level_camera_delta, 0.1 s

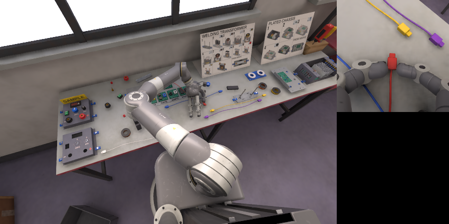R 236 842 549, 58 71 -40, -49 -9 -87, 12, tips 0 -20 159, 30 124 157, 0 15 160, -30 126 155. Base. Camera 853, 0 87 50, 100 0 0

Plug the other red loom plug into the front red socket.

R500500500500500500493t500502499i500500500m500496500r500499502 B500500500
